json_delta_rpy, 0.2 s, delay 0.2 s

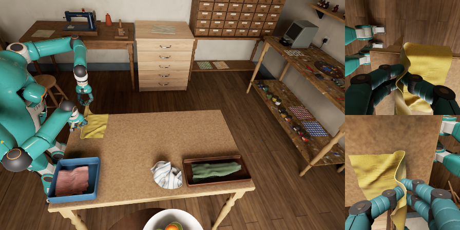R 363 -104 104, -5 37 -93, -100 0 6, 0, tips 0 -4 143, 12 4 146, -12 2 145. L 368 88 104, -5 -8 -100, 100 1 -5, 0, tips 0 4 142, 12 -5 144, -12 -6 145. Base. Camera 732 -975 1000, 14 71 -69, 99 -13 7

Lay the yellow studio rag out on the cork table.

{"right": {"position": {"x": 6.2, "y": 0.5, "z": -3.5}, "rotation": {"roll": -0.8, "pitch": 2.2, "yaw": 0.0}}, "left": {"position": {"x": 7.1, "y": 0.5, "z": -3.8}, "rotation": {"roll": 0.0, "pitch": 2.3, "yaw": 0.0}}}
